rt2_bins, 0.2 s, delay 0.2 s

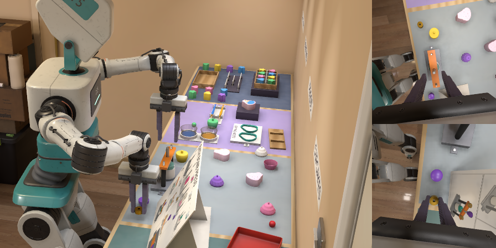R 321 -234 36, 0 0 -100, 99 -16 0, 27. L 404 24 184, 0 0 -100, 99 -16 0, 50. Base. Camera 475 -1741 1049, 0 91 -42, 100 2 4

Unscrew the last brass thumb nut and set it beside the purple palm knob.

0 128 128 128 128 128 128 255 128 128 128 128 128 128 155 128 128 128
